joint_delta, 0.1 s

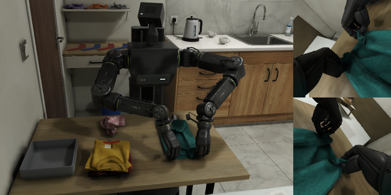R joints 73 21 -87 87 47 -61 50, 583 5 775, -2 -1 -100, 92 39 -3, 0, tips 9 42 100, 16 50 106, 2 49 106, -11 42 103, -24 43 91. L joints 98 36 -122 95 61 -36 57, 582 122 774, -3 1 -100, -92 39 3, 1, tips 13 -37 102, 13 -51 105, 3 -49 105, -11 -44 102, -23 -46 92. Torso joints 610. Base. Camera 1481 -286 1489, -89 16 -42, 17 99 2

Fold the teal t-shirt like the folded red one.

R501500500499502499499500t507519489i500479491m503489495r500499499l500499500 L502502500501503499498499t503477487i503519492m501508496r500500500l500499500 B500500500
